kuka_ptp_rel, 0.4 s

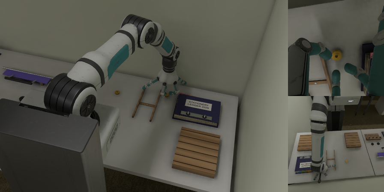R joints 15 79 59 0 43 137, 694 -171 29, 0 0 -100, -88 -47 0, 36, tips 0 -26 133, 112 -36 130, 15 21 132, -15 21 132, -113 -37 129. Torso joints 836. Base. Camera -487 -351 1135, 70 18 -69, 27 -96 2

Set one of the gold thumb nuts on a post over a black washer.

PTP_REL {A1 -0.06, A2 0.79, A3 -0.74, A4 0.00, A5 -0.04, A6 0.06}
GRIP(35.3)
